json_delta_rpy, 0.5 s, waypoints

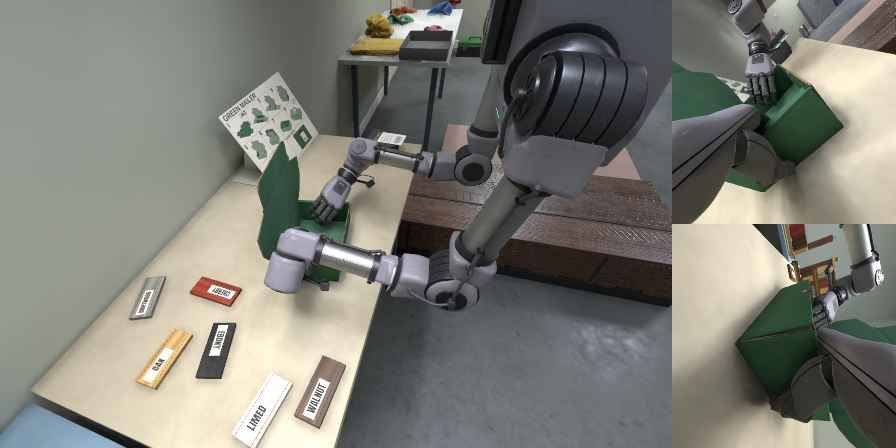R 484 -79 21, 61 15 -78, -8 99 13, 29, tips 16 26 123, 23 70 125, 5 70 125, -13 70 121, -33 70 110. L 464 147 24, 17 -15 -97, -8 98 -16, 13, tips 15 -37 125, 22 -65 123, 5 -65 124, -12 -65 121, -33 -69 109. Base. Camera 199 642 714, 23 -69 -68, -97 -25 -7

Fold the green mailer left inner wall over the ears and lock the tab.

{"right": {"position": {"x": -0.4, "y": 2.5, "z": -0.3}, "rotation": {"roll": 0.3, "pitch": 0.0, "yaw": 0.0}, "grip": 0.28, "thumb": {"thumb_x": -0.1, "thumb_y": 1.8, "thumb_z": 0.0}, "index": {"index_x": 0.4, "index_y": -0.4, "index_z": 0.0}, "middle": {"middle_x": 0.0, "middle_y": -0.3, "middle_z": 0.0}, "ring": {"ring_x": -0.4, "ring_y": -0.4, "ring_z": 0.0}, "little": {"little_x": 0.2, "little_y": -0.3, "little_z": 0.0}}, "left": {"position": {"x": -2.1, "y": -2.0, "z": -2.6}, "rotation": {"roll": 1.2, "pitch": 2.2, "yaw": 0.9}, "grip": 0.17, "thumb": {"thumb_x": 1.0, "thumb_y": 0.8, "thumb_z": -1.5}, "index": {"index_x": 0.3, "index_y": -6.2, "index_z": 2.1}, "middle": {"middle_x": 0.0, "middle_y": -3.3, "middle_z": 1.0}, "ring": {"ring_x": -0.3, "ring_y": -2.3, "ring_z": 1.1}, "little": {"little_x": -0.6, "little_y": -0.8, "little_z": 0.0}}, "base": {"forward": -0.2, "left": 0.0, "turn_left": 0.0}}
